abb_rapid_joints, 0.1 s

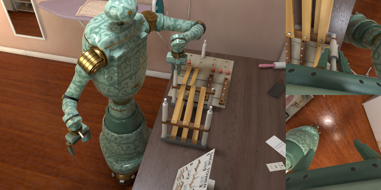R joints -24 11 56 133 141 165 74, 139 -479 120, 0 0 -100, 0 -100 0, 110. L joints 78 43 -71 137 133 -131 69, 322 153 275, 0 -1 -100, -94 -35 0, 25. Torso joints 352. Base. Camera 942 -946 1305, -45 56 -70, 80 60 -3
T_ROB_R: MoveAbsJ [-24.1,11.4,55.7,133.1,140.7,164.7,73.8], vmax, fine, tool0;
T_ROB_R: g_MoveTo 110.0;
T_ROB_L: MoveAbsJ [78.3,43.0,-70.7,136.7,133.2,-130.7,68.9], vmax, fine, tool0;
T_ROB_L: g_MoveTo 24.7;
Set_torso [351.9];
Set_base [0.0,0.0,0.0];

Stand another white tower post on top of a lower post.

T_ROB_L: g_MoveTo 44.7;
Set_base [0.0,0.1,0.0];
